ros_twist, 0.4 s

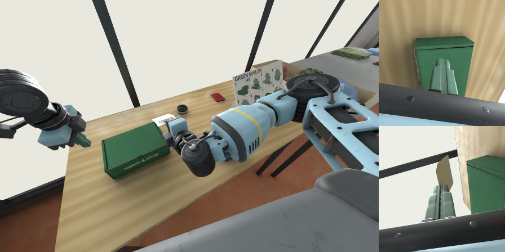R 526 -33 206, 94 26 -23, -22 -6 -97, 0. L 514 241 192, 16 0 -99, 99 2 16, 0. Base. Head -15 46. Camera 184 -22 528, 67 -19 -72, -27 -96 0

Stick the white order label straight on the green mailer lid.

right_twist: {linear: {x: -0.001, y: 0.176, z: -0.050}, angular: {x: 0.00, y: 0.00, z: 0.00}}
right_gripper: {position: 0.003}
left_twist: {linear: {x: 0.136, y: -0.142, z: -0.050}, angular: {x: -0.02, y: 0.21, z: 0.32}}
left_gripper: {position: 0.000}
cmd_vel: {linear: {x: 0.001, y: 0.000}, angular: {z: 0.001}}
head: {pan: 0.00, tilt: 0.00}
